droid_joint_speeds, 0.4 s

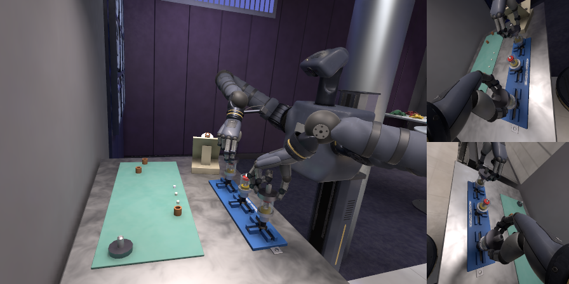R joints 124 39 -110 129 89 -46 41, 404 -27 988, 0 0 -100, 59 81 0, 45, tips 15 16 124, 24 76 125, 6 75 125, -10 41 57, -22 42 51. L joints 127 78 -114 125 110 -60 -12, 416 242 988, 1 1 -100, -55 83 0, 44, tips 16 -17 124, 24 -76 125, 6 -76 125, -10 -42 57, -22 -41 52. Torso joints 600. Base. Camera 777 749 1281, -35 -90 -27, -94 34 8

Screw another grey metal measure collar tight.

[0.17, -0.50, 0.05, 0.12, -0.41, -0.93, 2.23, 0.68, 0.000, 0.000, 0.000, 0.000, 0.000, 0.000, 0.000, 0.000, 0.000, -0.002, 0.002, -0.002, 0.000, 0.000, 0.000, -0.51, -0.40, 0.36, -0.63, 0.90, -0.66, -2.00, 0.70, 0.000, 0.000, 0.000, 0.000, 0.000, 0.000, 0.000, 0.000, 0.000, -0.002, -0.003, -0.002, 0.000, 0.000, 0.000, 0.001, 0.000, 0.000, 0.000]
